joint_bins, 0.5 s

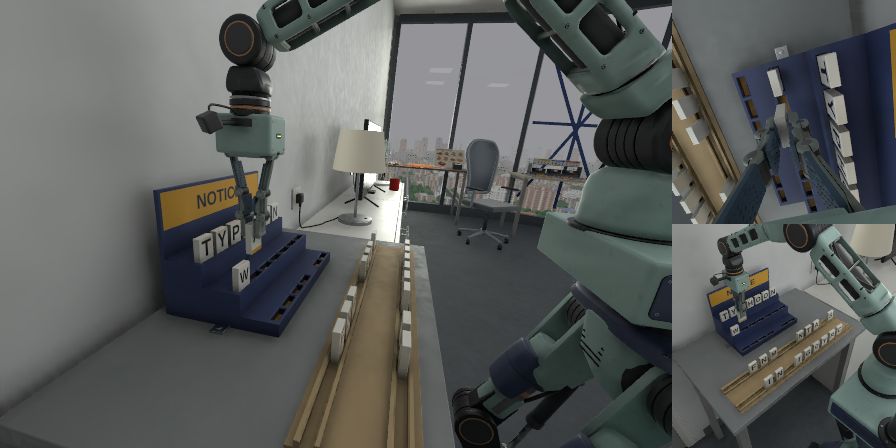R joints -12 46 -9 72 8 63 -86, 630 78 156, -1 1 -100, 100 -2 -1, 11. Torso joints 373. Base. Camera 392 544 312, 18 -94 -28, -98 -21 6

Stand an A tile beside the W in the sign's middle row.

130 141 131 134 128 109 127 0 128 128 128 128
